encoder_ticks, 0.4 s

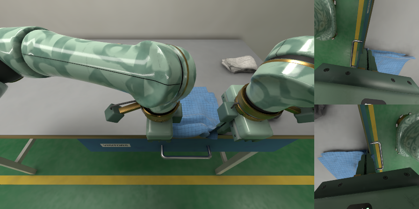R joints 114 51 -81 140 -130 116 141, 441 -177 175, 16 2 -99, -99 2 -16, 3. L joints 119 12 -87 120 125 -114 55, 441 -6 174, 17 -1 -99, 99 -1 17, 2. Torso joints 100. Base. Head 0 50. Camera 266 0 485, 64 0 -77, 0 -100 0
3346,2633,1127,3645,573,3365,3650,3,3401,2186,1057,3414,3474,752,2671,2,100,0,0,2048,2047,2617

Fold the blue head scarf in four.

3336,2636,1125,3667,565,3365,3668,0,3400,2184,1049,3432,3467,759,2687,0,100,0,0,2048,2047,2617
